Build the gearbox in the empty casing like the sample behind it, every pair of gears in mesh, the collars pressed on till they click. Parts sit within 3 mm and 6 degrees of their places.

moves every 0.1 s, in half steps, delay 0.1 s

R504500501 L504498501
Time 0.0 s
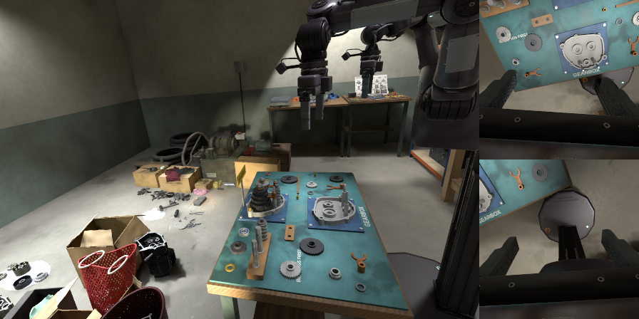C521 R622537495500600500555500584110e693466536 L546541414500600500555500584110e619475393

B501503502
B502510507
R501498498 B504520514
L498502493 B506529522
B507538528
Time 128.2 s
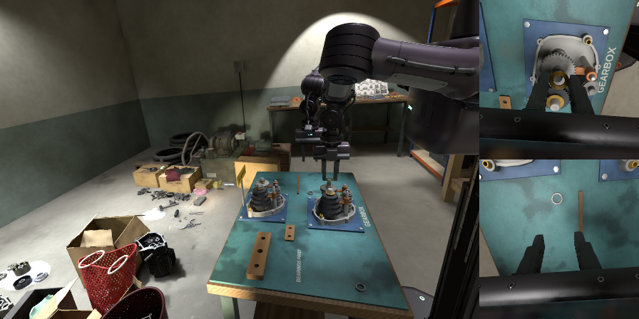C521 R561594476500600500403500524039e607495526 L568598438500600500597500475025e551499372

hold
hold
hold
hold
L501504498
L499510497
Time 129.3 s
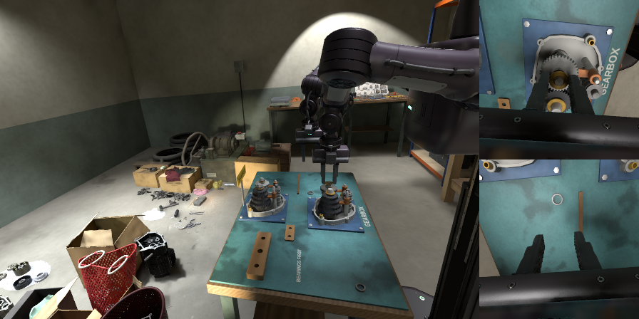C521 R561594475500600500403500524039e607495526 L567602438500600500597500475025e551502373

L501508498
hold
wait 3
L503500497500500500510
hold
hold
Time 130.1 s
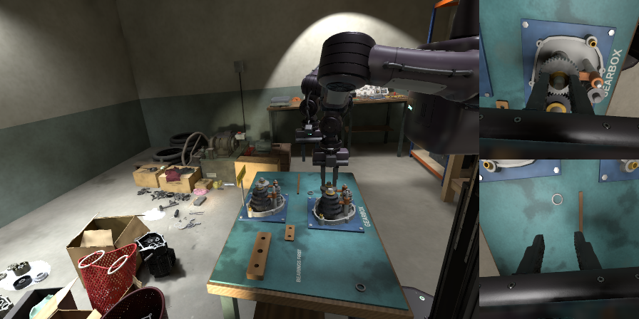C521 R561594475500600500403500524039e607495526 L567603438500600500597500475025e551502373

L501500498
L501500498
hold
R500516494 L503490499
R499544485 L501470498
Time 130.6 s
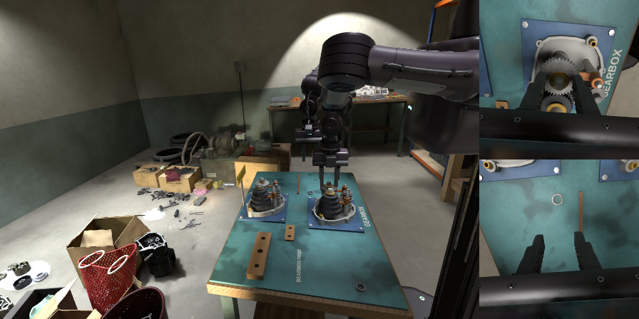C521 R561595475500600500403500524039e606496525 L567603438500600500597500475035e551502373

R499568479 L499462479
R496584473 L495468444
R494584473e457542471 L492482413e500482416
R495570475 L489500398e502490402
R499544483 L491512392e507502399
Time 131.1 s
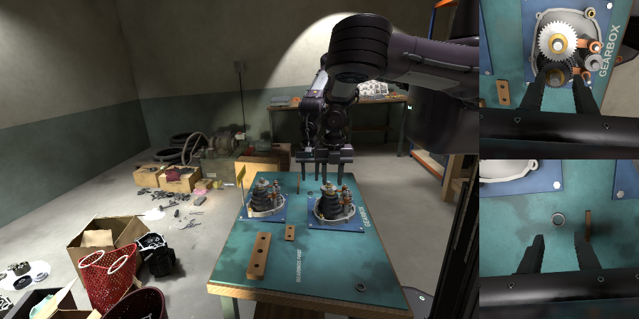C521 R559616469501600500403501524039e596506519 L565597421500600500597500475035e551497355

R502518494 L493518393e514510399
L490522396e521512395
L490524396e530516400
L490526396e538518401
L489528398e546528402
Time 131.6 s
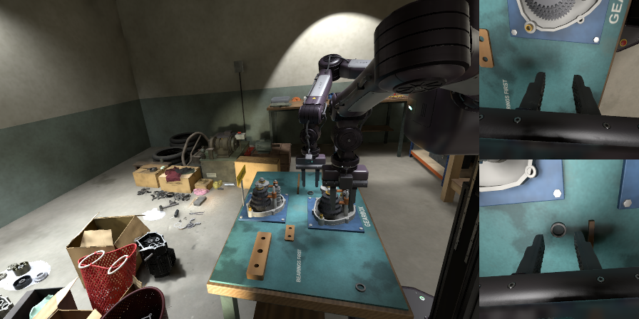C521 R559619468500600500403500524039e595508519 L562603392500600500597500475035e559501326

L491530398e557546396
L491532398e568554400
L491534398e577554411
L490536400e585546420
L491538411e576540440
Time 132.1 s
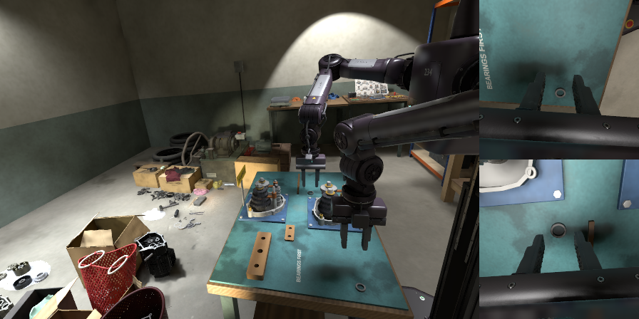C521 R559619468500600500403500524039e595508519 L559613364500600501597500475035e580514299

L492538432
L496526459
L499510485499500502500
hold
hold
